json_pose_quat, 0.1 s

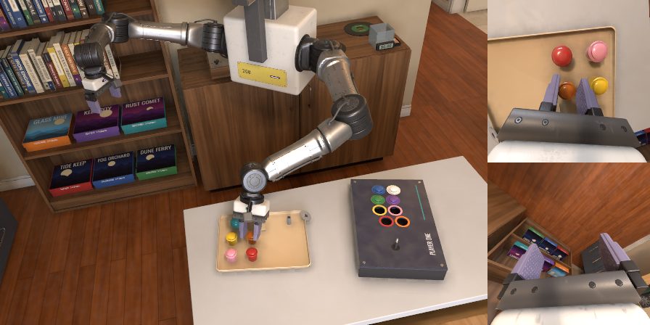R 534 -360 1090, 1 2 -100, 100 7 2, 94. L 676 263 874, 43 10 -90, 22 -97 0, 30. Base. Camera 1331 727 1860, -62 -43 -66, -50 86 -10
{"right": {"position": [0.534, -0.360, 1.090], "rotation": [0.000, -0.681, -0.732, -0.011], "gripper": 0.094}, "left": {"position": [0.676, 0.263, 0.874], "rotation": [0.024, -0.967, -0.109, -0.227], "gripper": 0.030}, "base": [0.000, 0.000, 0.000]}

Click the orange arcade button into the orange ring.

{"left": {"gripper": 0.012}}
